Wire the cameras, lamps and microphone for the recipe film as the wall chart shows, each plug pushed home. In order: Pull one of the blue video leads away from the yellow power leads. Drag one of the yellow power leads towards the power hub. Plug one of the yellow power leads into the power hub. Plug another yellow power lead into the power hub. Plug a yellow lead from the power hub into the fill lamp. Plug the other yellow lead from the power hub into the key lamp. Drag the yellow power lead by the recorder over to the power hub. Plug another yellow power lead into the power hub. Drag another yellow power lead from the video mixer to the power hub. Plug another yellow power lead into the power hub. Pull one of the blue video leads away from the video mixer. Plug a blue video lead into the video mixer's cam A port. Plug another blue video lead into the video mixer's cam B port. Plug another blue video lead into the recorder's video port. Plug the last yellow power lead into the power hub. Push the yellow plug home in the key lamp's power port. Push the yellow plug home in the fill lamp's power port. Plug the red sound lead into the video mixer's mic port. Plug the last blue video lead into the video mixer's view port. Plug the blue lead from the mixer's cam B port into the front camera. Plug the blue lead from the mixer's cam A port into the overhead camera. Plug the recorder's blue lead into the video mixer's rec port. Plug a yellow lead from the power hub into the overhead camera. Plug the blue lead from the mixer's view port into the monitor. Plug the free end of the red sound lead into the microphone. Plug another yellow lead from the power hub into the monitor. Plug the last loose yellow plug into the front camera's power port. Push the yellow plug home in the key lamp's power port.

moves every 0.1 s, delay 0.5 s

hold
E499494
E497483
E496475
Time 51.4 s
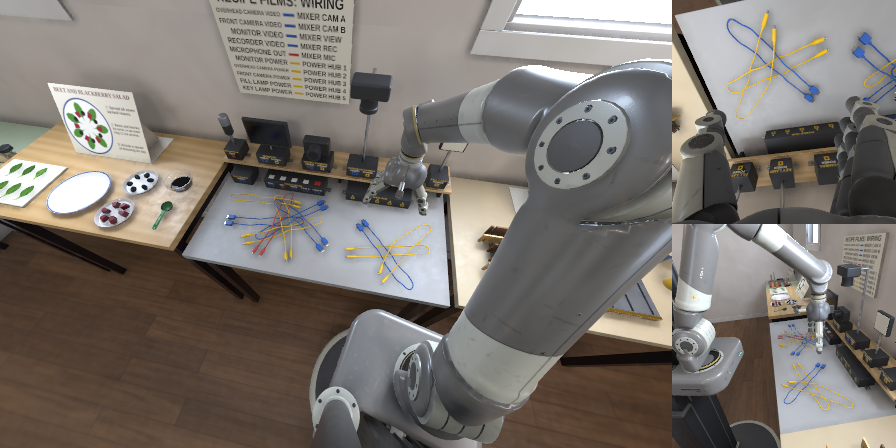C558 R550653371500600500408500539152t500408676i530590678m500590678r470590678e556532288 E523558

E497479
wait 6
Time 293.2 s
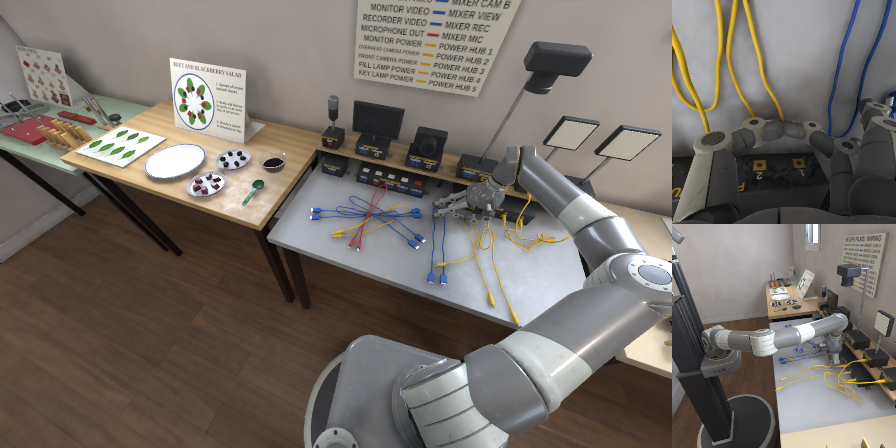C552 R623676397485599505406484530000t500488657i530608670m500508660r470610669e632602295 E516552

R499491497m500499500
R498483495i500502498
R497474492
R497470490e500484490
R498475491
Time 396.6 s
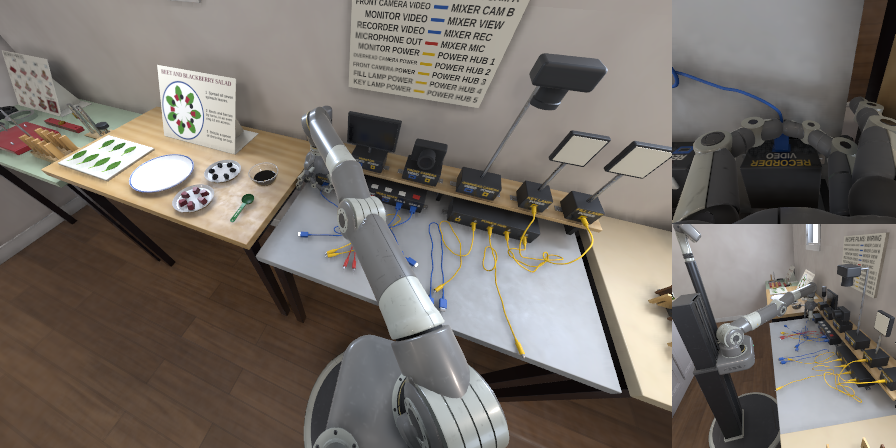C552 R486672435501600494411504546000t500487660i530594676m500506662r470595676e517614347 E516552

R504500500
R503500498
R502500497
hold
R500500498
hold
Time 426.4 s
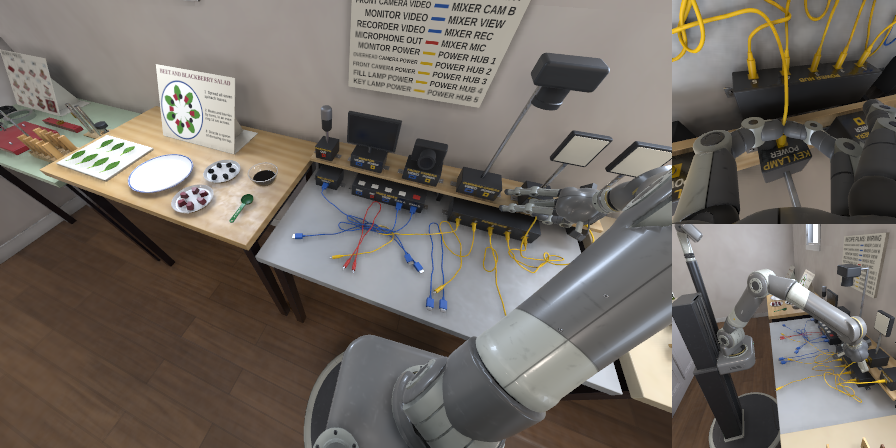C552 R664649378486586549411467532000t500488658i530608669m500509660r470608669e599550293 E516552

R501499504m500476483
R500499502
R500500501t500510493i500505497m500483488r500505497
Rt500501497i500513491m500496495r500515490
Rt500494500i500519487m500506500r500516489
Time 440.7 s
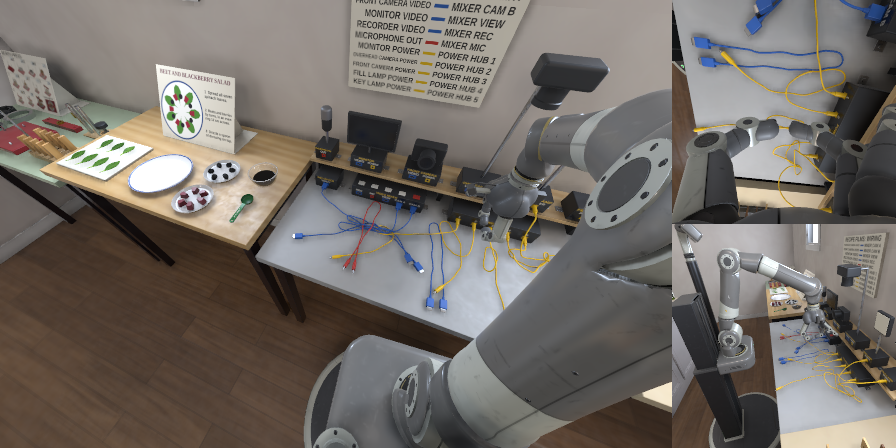C552 R602635354502600501529499596011t500481658i530624657m500516660r470622659e556528274 E516552

R441500500500528499500
R441500499500528499500
R440500500500528499500
R442501500500528499500
R444504500501527500500
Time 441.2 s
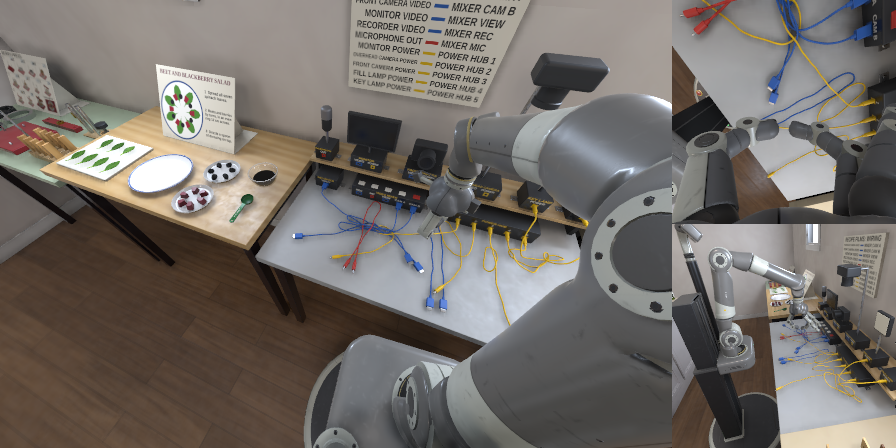C552 R567635354502600500576498564011t500481658i530624657m500516660r470622659e549526265 E516552

R451514500501523501500
R461529500501518500500
R472541500501513500500
R481546500501509501500
R489540499501506501500
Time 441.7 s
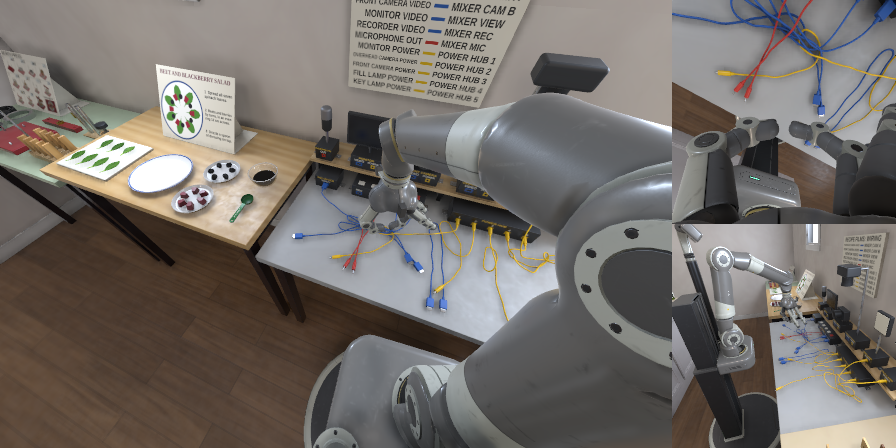C552 R534635353505600498599495515011t500481658i530624657m500516660r470622659e545526266 E516552

R495528500
R499515500
R501506499501500500500
hold
hold
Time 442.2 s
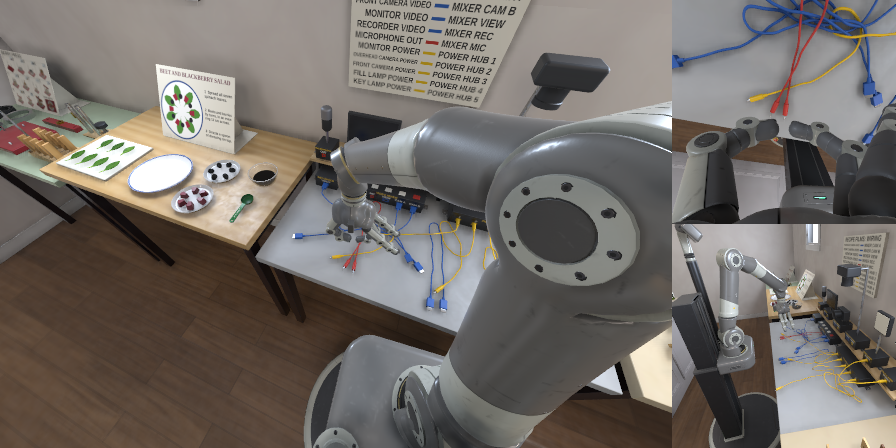C552 R514652353506600498598494483011t500481658i530624657m500516660r470622659e541529279 E516552

hold
hold
R500502500500499500500
R501506500500497500500
R501513500500494500500
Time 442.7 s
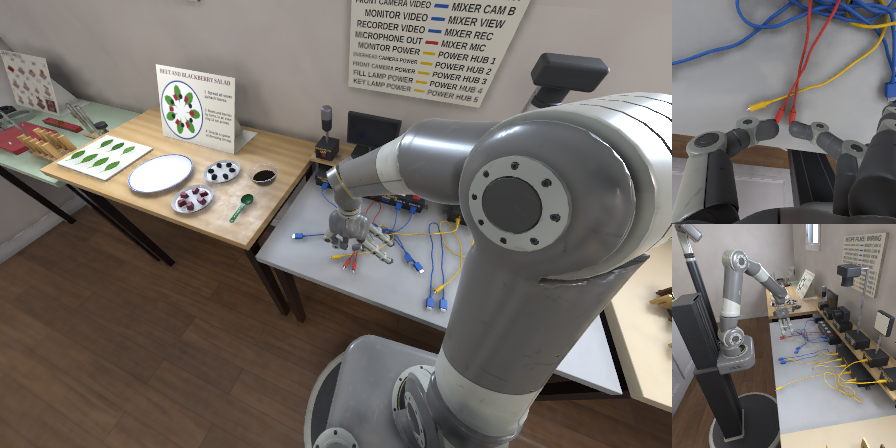C552 R512660353506600499598494480011t500481658i530624657m500516660r470622659e540530283 E516552

R501519500500492500500
R501522500500491500500
R501523500500492501500
R501522500
R501520500501499500500
R500514500
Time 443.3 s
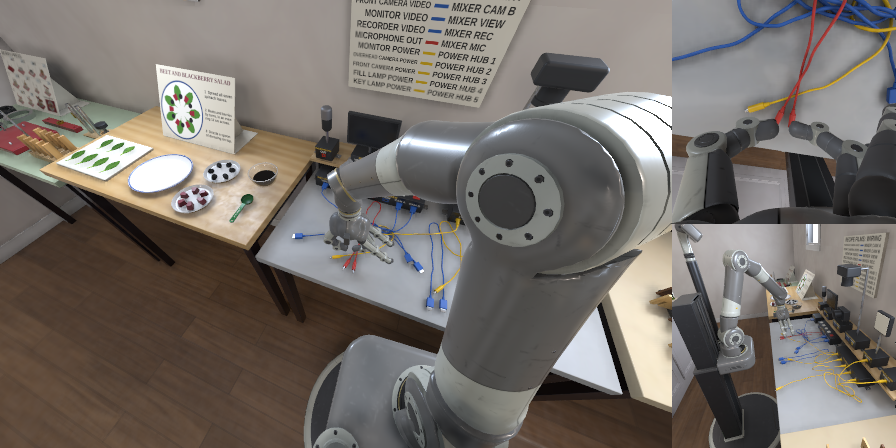C552 R513663353506600499599494485011t500481658i530624657m500516660r470622659e539531285 E516552

R500507499
R501507499
Rt500503501m500496500r500502498
Rt500504502
R501506499499500498500m500495501
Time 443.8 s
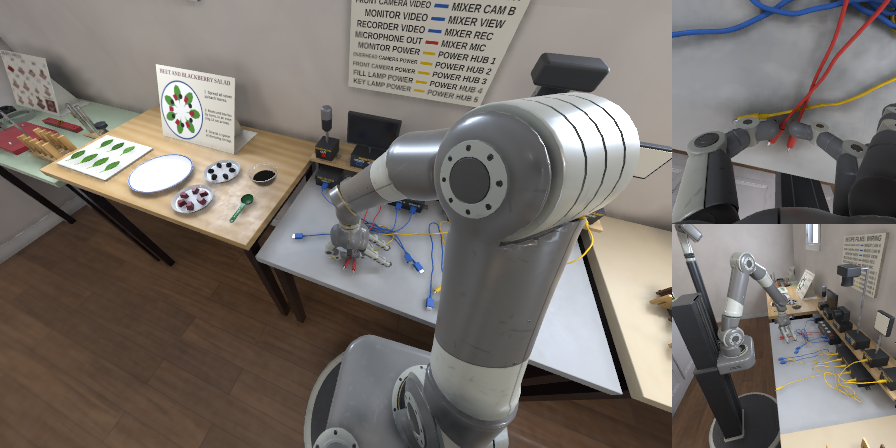C552 R513676353505600500600495496010t500483657i530624657m500516660r470622659e538534293 E516552

R502506500t500504501m500495500
Rt500498501m500495500
Rt500502499m500494496
Rt500510494i500496503m500482488r500499500
Rt500518490i500493506m500473479r500496503
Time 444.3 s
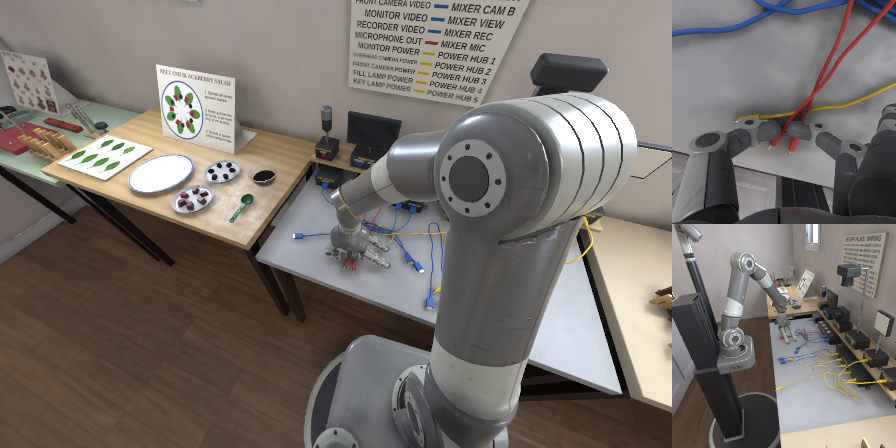C552 R512676354503600501600497497005t500485657i530624657m500513660r470622660e538534293 E516552

Rt500520488i500493506m500470476r500493505
R502501500i500492506m500469475r500494504
R502496500t500520488i500492506r500496503
R501489500i500492506m500470475r500499501
R500483500t500517490i500492505m500471477
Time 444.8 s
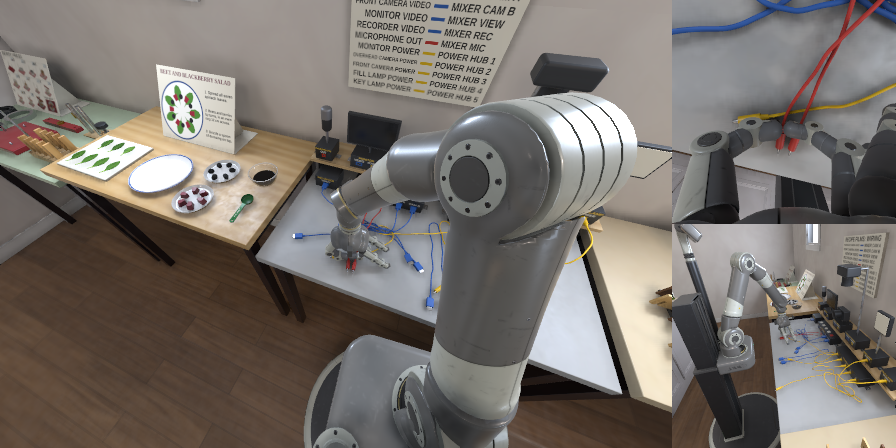C552 R512676354503600501600497497000t500486656i530624658m500509660r470621661e538534293 E516552

R500484500i500492505r500501499
R500489500i500493504
R500495500i500493504
Rt500517489i500494503r500497502
Ri500495503r500496503
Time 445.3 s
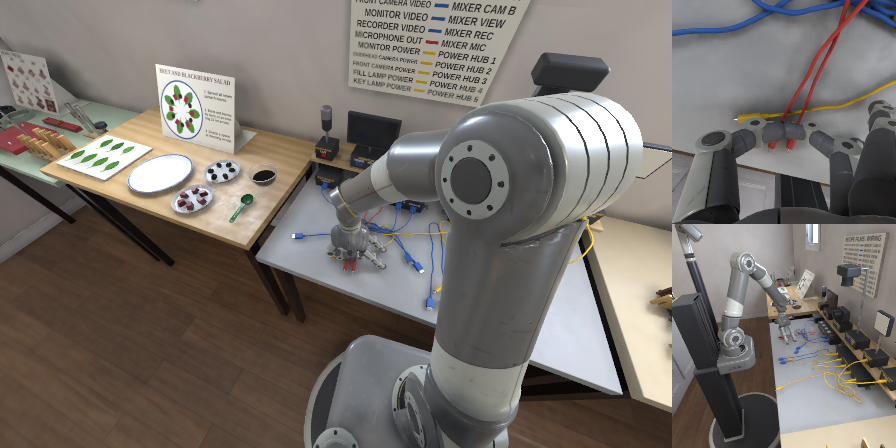C552 R513674353505600500600495496000t500491654i530612667m500507658r470607671e538533291 E516552

Rt500513491i500492504m500475481r500492505
Rt500511493i500492504m500478484r500493504
Rt500505496i500502499m500486489r500501499
Rt500495500i500519488m500501497r500509494
Rt500487502i500522487m500513501r500518488
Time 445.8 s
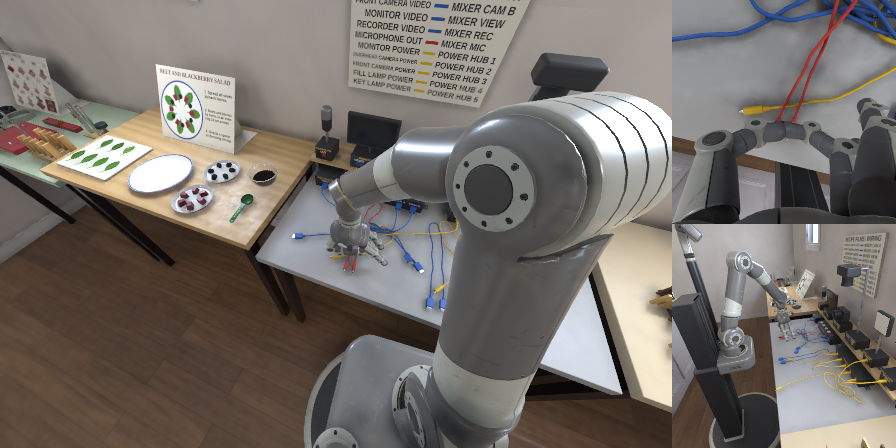C552 R513669353505600500600495496000t500491655i530601674m500507659r470608670e539532288 E516552

Rt500487503i500523484m500514502
Rt500490503i500515488m500511503r500511492
R500498500t500496502i500509492m500504502r500507494
R500491500t500500501i500505496
R500483500m500499500r500505496
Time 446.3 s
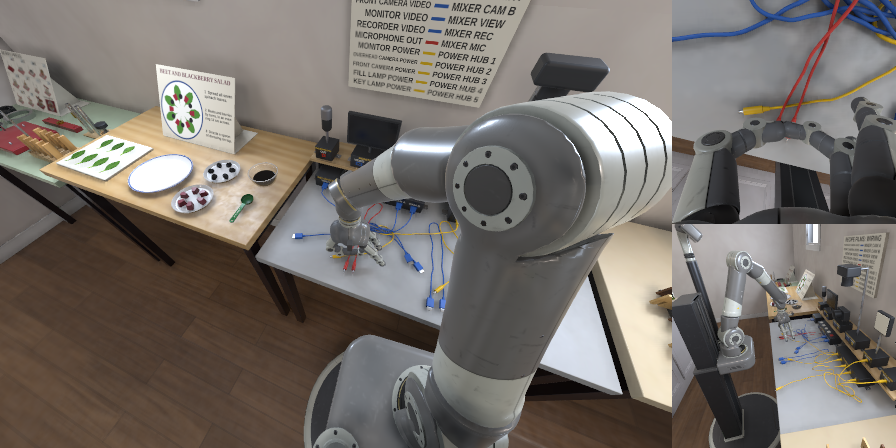C552 R513669353505600500600495496000t500490654i530600674m500507659r470604673e539532288 E516552

R501479500m500498499r500505496
R501481500t500501500
R500489500t500501500
Rt500501500m500499500r500502498
Rt500501500
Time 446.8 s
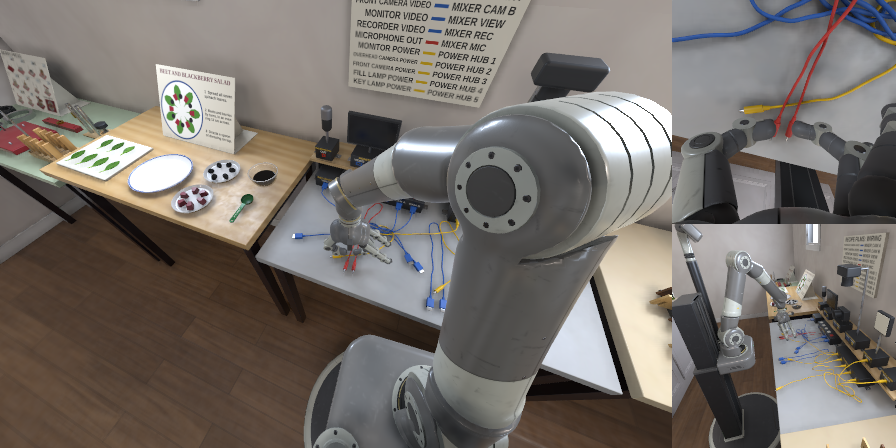C552 R513667353505600500600495496018t500478657i530624657m500520661r470620661e539531287 E516552

Rt500502500m500499500
Rm500499500
R499502499500499500500
R498506498500497500500
R497513496500495500500
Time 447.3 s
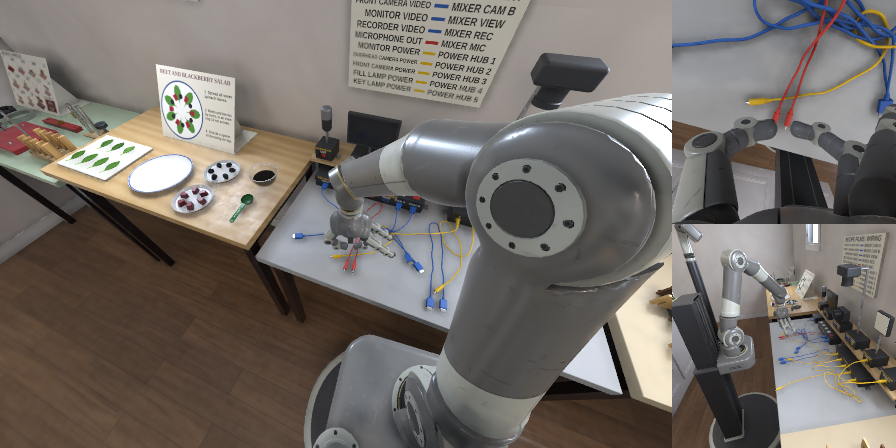C552 R513660353505600500600495496015t500479658i530625657m500518660r470623659e540530282 E516552

R496519496500494500500
R497522497500494500500
R498524497500494500500
R499523498
R500521499
R500514500
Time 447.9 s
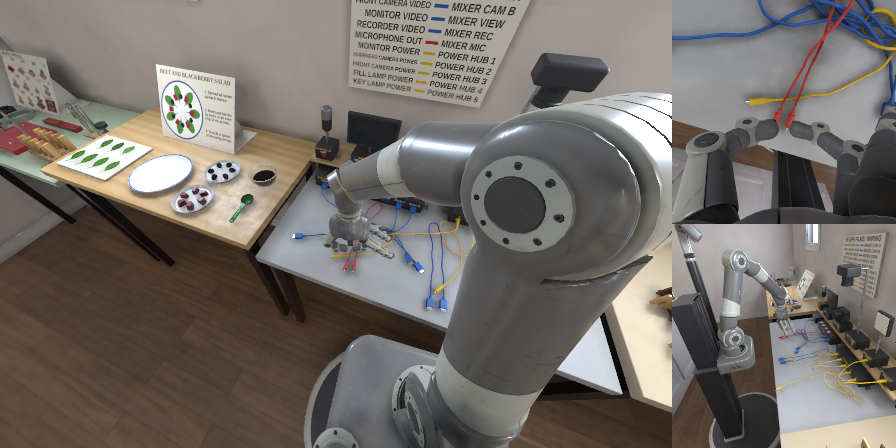C552 R512663352505600500600495501012t500481658i530625657m500517660r470623659e540530284 E516552

R500507500
R500503500
hold
hold
R501501499t500503500m500497501r500502498
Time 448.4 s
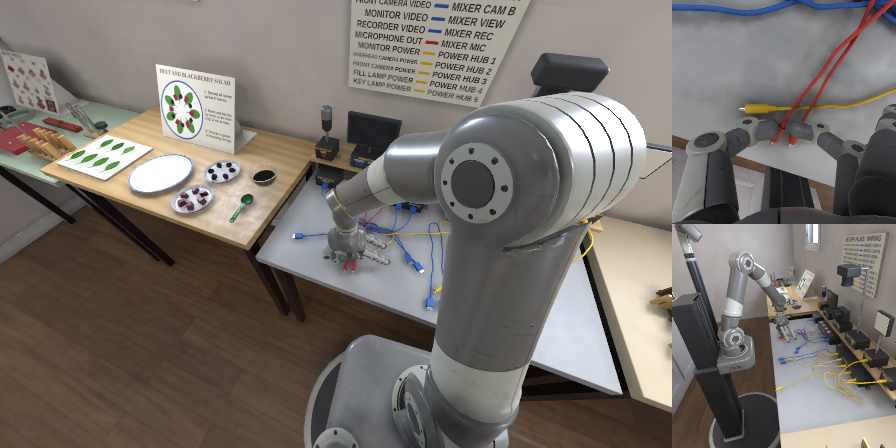C552 R511675351505600500599495509012t500481658i530625657m500517660r470623659e538533292 E516552

Rt500504500m500496501
R501501499500500500500t500504500
Rt500504500m500496501
Rt500502499m500496498r500502498
Rt500502499i500498502m500495498r500501499
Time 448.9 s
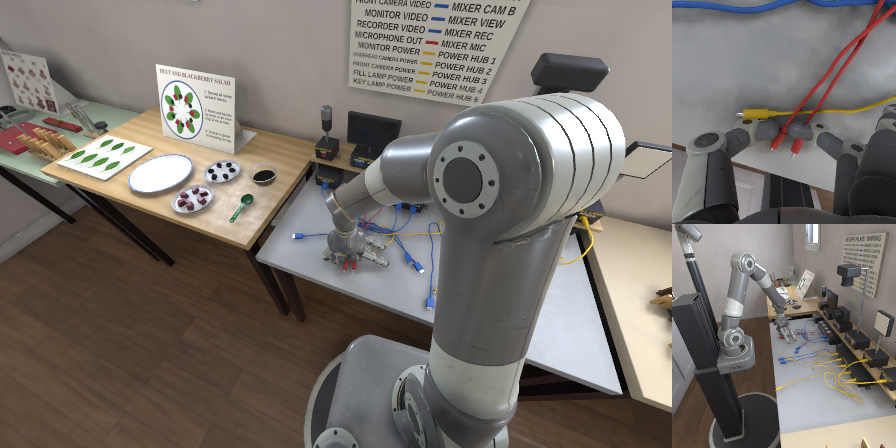C552 R511677352506600500599494509011t500481658i530625657m500516659r470623659e537534293 E516552

R500500500t500502499i500497503r500500499
R500496500r500499500
R500492500t500502499i500497503m500496498
R500486500t500503499i500497502r500501499
R500483500i500497503m500496498
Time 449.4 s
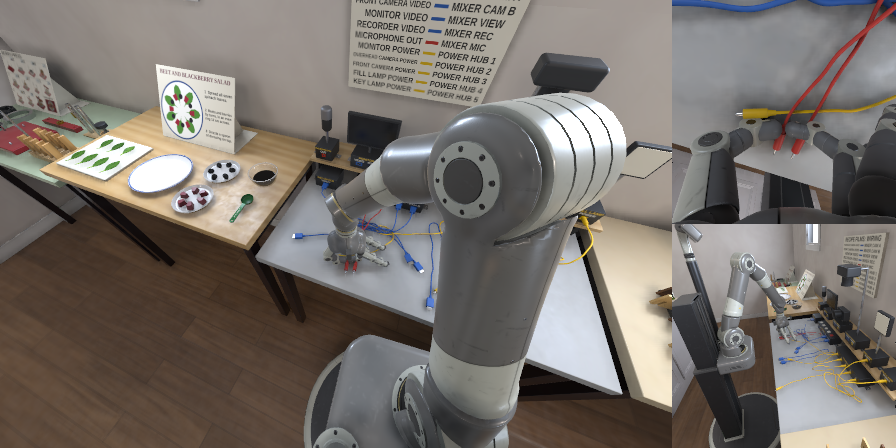C552 R511677351506600500599494509002t500485658i530625657m500511660r470622660e537534293 E516552

R500485500t500504498i500497502m500495498r500502498
R500489500m500494497r500502499
Rt500505498i500499501m500493497r500501499
R500499500i500494504m500492496
R500500500t500505497r500499500
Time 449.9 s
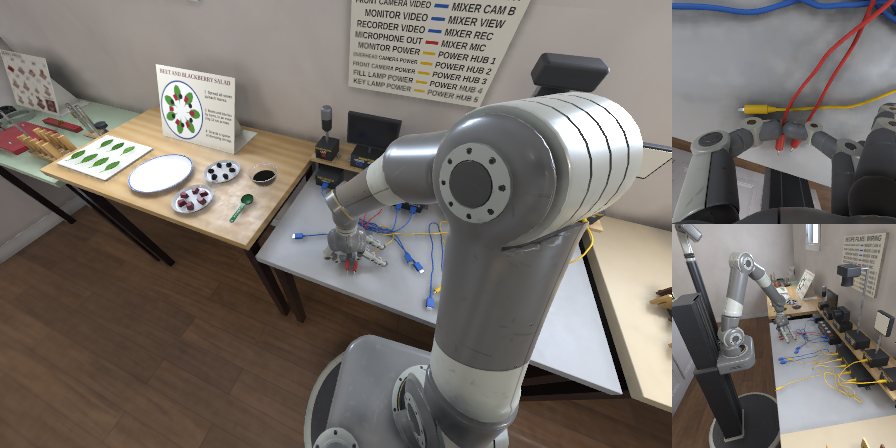C552 R511674351506600500599494509000t500486657i530620661m500509659r470615665e538533290 E516552

Rt500506497i500496503m500490495r500496503
R500499500t500507496i500495503m500490494r500494504
R500494500i500494504m500489494r500492505
R500488500t500508496i500495503m500488493r500495503
R500482500500499500500i500495503m500487492r500494503
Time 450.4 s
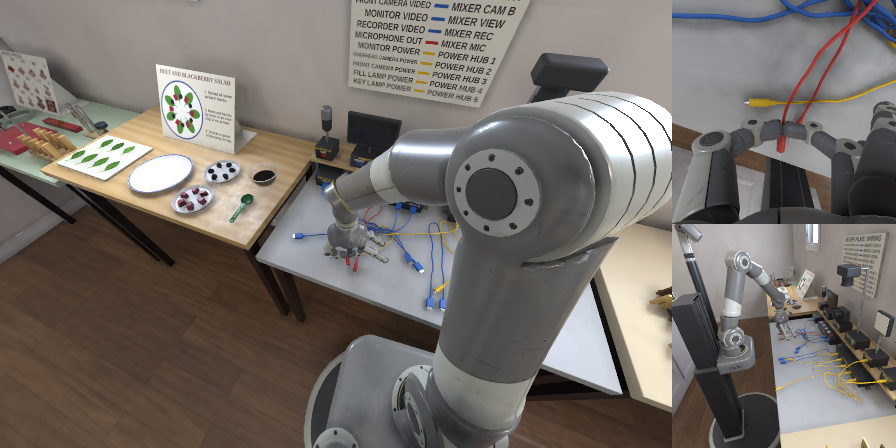C552 R511669351506600501599494509000t500487657i530616664m500509659r470615665e539531287 E516552

R501479501500497500500t500509495i500496502r500494504
R502485504500494500500i500495503m500485491r500493504
R503493508500490500500t500510495i500495503r500493504
R504498512501483500500t500510494i500494503m500484490r500496502
R506500516501477499500i500496502m500483490r500496502
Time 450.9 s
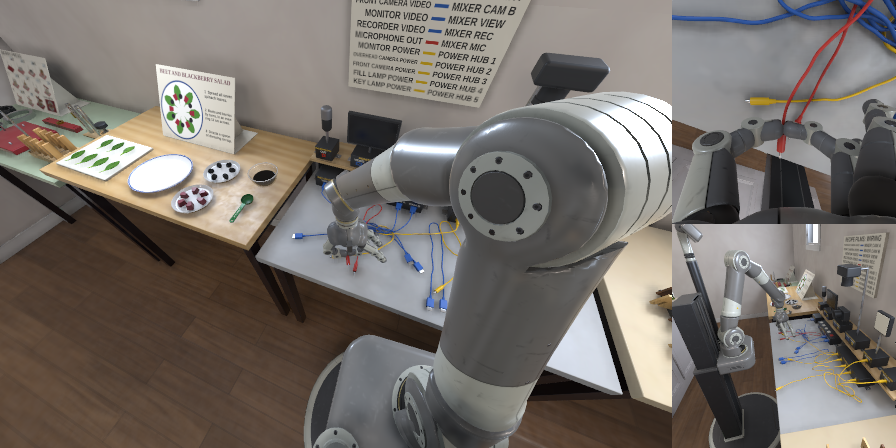C552 R511666351506600500599494509000t500487658i530607670m500509660r470608670e539531285 E516552

R508500520501471499500t500511493m500482489
R509500524502467500500m500481488r500499500
R511500526503463501500t500512492i500501499r500502499
R511499528503460501500t500513492i500503498m500480487r500504498
R512500528502460501500i500505497m500479486r500505497
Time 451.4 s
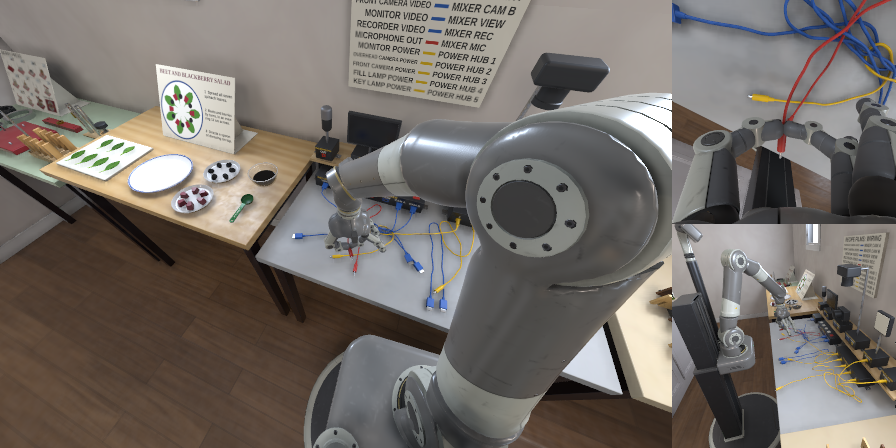C552 R512660355505600502596494526000t500488658i530601674m500509660r470599674e541530282 E516552

R511500527502461501500r500504497
R511500527502461502500t500514491i500503498m500478485r500503498
R511500527502461502500m500477484e522510520
R512500528502462502500
R512500528501462502500t500515490m500476483
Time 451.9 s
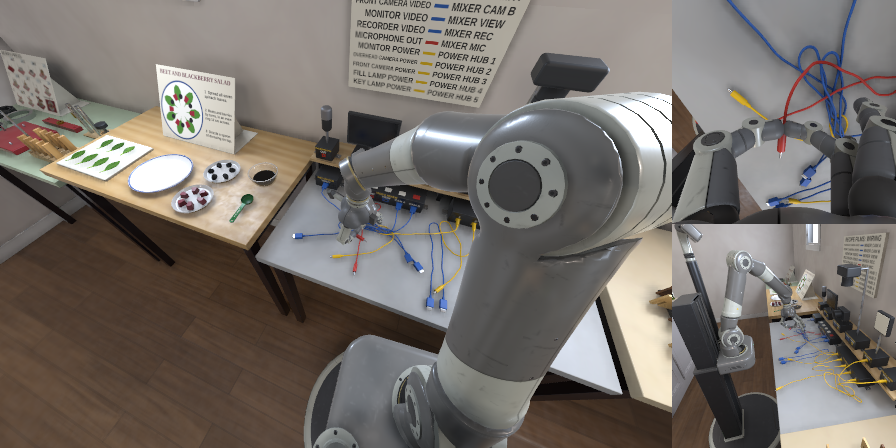C552 R517660368502600509560492580000t500488658i530599674m500509660r470599674e544532288 E516552

R511500528501461502500
R511500529501460503500t500516489i500499501m500475482r500499501
R512500528500461503500m500474481r500498501
R511501527500463502500
R508501524500467502500t500517488i500498501m500473480r500498501
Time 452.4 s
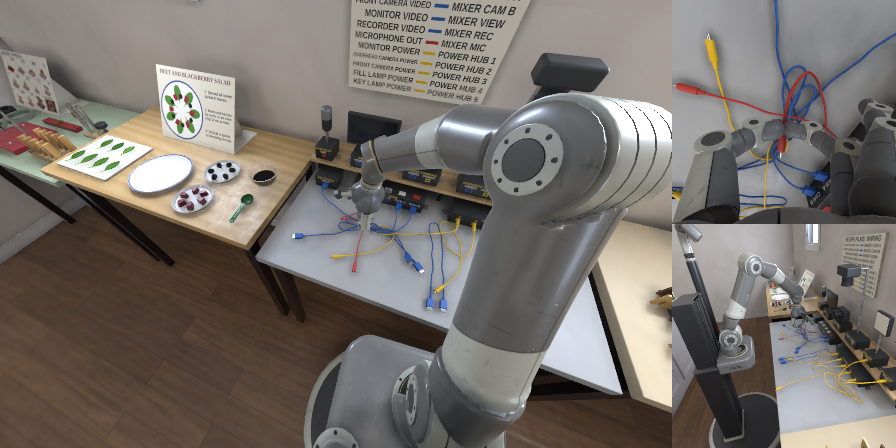C552 R524660385491599509481490598000t500488658i530603672m500509660r470604672e557538302 E516552

R507500520499473502500
R506501515500480501500t500518488i500497501m500472479r500498501
R503504511500486500500t500518487i500498501m500471478
R501512506500491500500
R501523503500496500500t500519486i500498501m500470476r500498501
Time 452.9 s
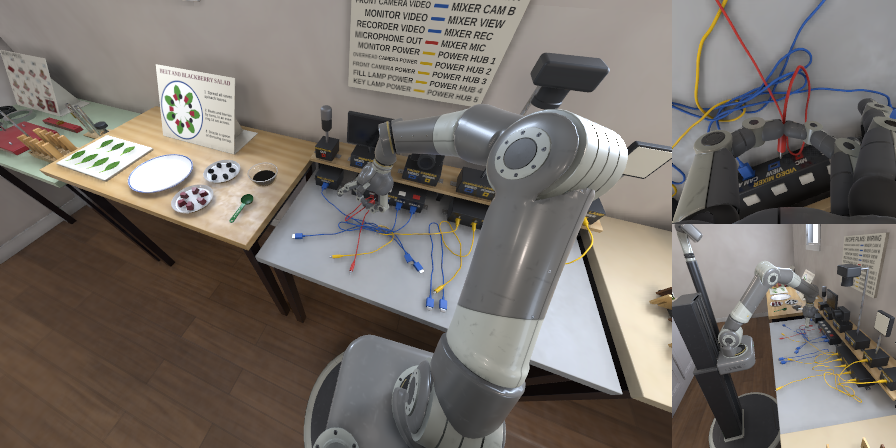C552 R529660399483599499424488564000t500488658i530603672m500509660r470602673e567549314 E516552

R501525501500499500500t500518487i500497502m500471478r500496502
R500520500t500515490i500493503m500476483r500493503
R500512499t500512492i500492504m500480487r500492504
Rt500510493i500495502m500483489r500495502
R500500500r500498501
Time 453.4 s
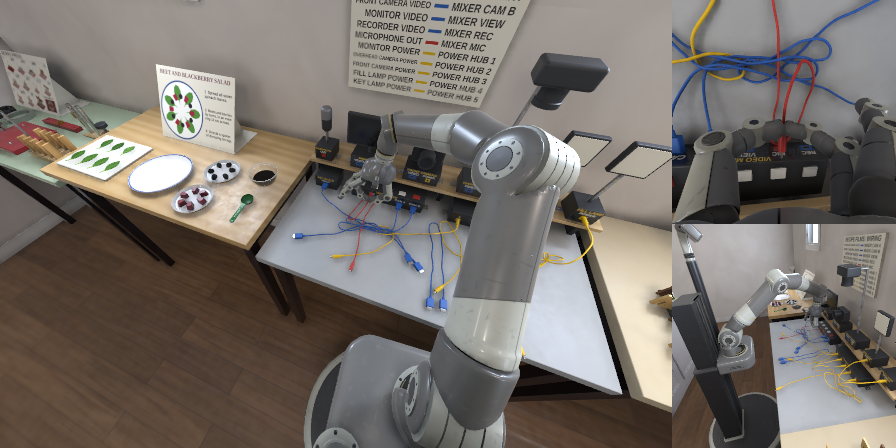C552 R532662407483598492407486533000t500489658i530600673m500509661r470600673e570559324 E516552

Ri500501500r500501500
hold
hold
R501500501500499500500
hold
